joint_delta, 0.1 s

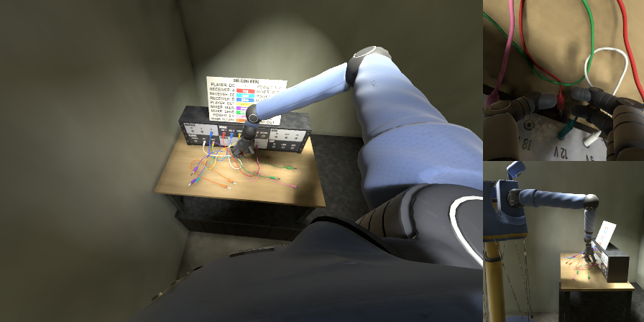R joints 88 42 -124 101 -45 -16 51, 768 -248 30, 22 6 -97, -8 100 4, 22, tips 0 -23 159, 15 21 160, -15 22 160. Torso joints 907. Head -19 53. Camera 126 -13 856, 57 -20 -80, -32 -95 1

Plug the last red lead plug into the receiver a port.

R498487487477518509495499t500499499i500500500m500499500 T495 E501500
